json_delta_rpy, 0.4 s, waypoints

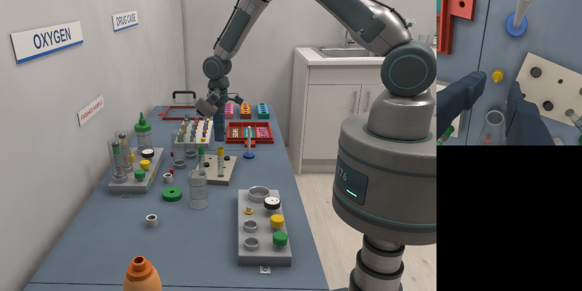R 444 -362 80, -1 1 -100, 34 94 1, 36. Base. Camera 722 763 549, -22 -89 -40, -97 24 -2

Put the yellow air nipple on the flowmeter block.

{"arm": {"position": {"x": 1.6, "y": -9.8, "z": -9.7}, "rotation": {"roll": -0.5, "pitch": -0.1, "yaw": -0.2}}, "base": {"forward": 0.5, "left": -0.7, "turn_left": 0.0}}
